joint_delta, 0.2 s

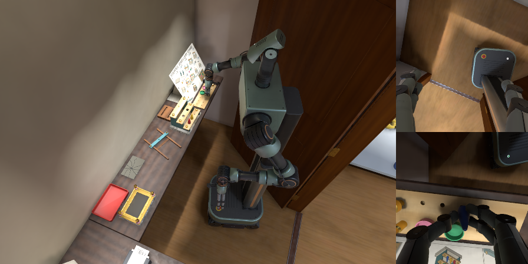R joints -23 55 80 59 -62 -91, 292 -573 51, 0 0 -100, 15 99 0, 10, tips 0 -14 145, 12 14 146, -12 14 146. L joints -43 8 126 1 -83 97, 186 281 73, 0 9 -100, 3 -100 -9, 126, tips 0 75 145, 12 -74 147, -12 -74 147. Torso joints 929. Base. Camera 292 873 1513, 3 -59 -81, -100 -7 1

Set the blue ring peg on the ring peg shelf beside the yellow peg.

R473521573499487579490t500507497i500495498m500495498 L500501500501500501500 B500500500
